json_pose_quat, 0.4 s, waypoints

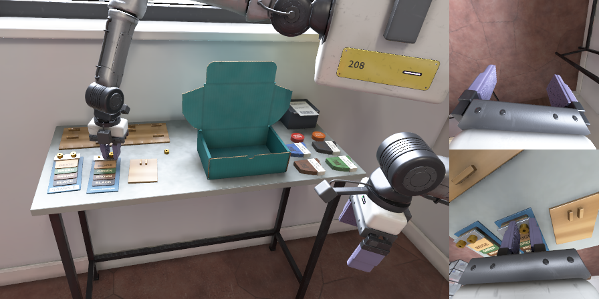R 194 -672 837, 0 0 -100, -23 97 0, 20. L 443 -36 963, 2 -16 -99, -100 -9 0, 94. Base. Camera 900 -199 1395, -82 -16 -54, -25 97 8
{"right": {"position": [0.194, -0.672, 0.837], "rotation": [0.000, -0.114, 0.993, -0.001], "gripper": 0.020}, "left": {"position": [0.443, -0.036, 0.963], "rotation": [0.052, 0.735, -0.673, 0.059], "gripper": 0.094}, "base": [0.000, 0.000, 0.000]}

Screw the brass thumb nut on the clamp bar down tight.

{"right": {"position": [0.194, -0.672, 0.839], "rotation": [0.000, -0.312, 0.950, -0.001]}}
